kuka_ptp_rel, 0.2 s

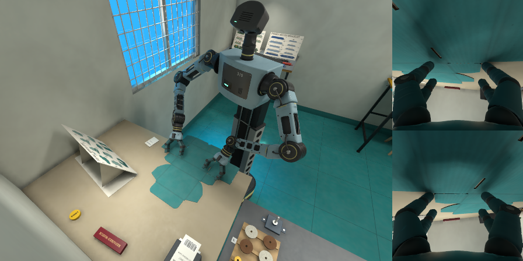R joints 32 49 -77 98 25 -27 -51, 465 -118 831, 50 43 -75, -56 82 10, 84, tips 19 -50 131, 19 50 131, -19 50 131, -19 -50 131. L joints 25 48 -89 116 -17 -67 14, 371 147 831, 67 -2 -75, -9 99 -11, 84, tips 18 51 131, 19 -50 131, -19 -50 131, -19 50 131. Torso joints 818. Base. Camera 811 592 1711, -44 -60 -67, -80 60 0

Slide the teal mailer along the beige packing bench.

R: PTP_REL {A1 1.23, A2 0.76, A3 -0.29, A4 1.02, A5 1.52, A6 -0.61, A7 -0.54}
R: GRIP(82.4)
L: PTP_REL {A1 0.49, A2 1.10, A3 0.36, A4 1.51, A5 0.87, A6 -0.26, A7 -0.64}
L: GRIP(82.1)
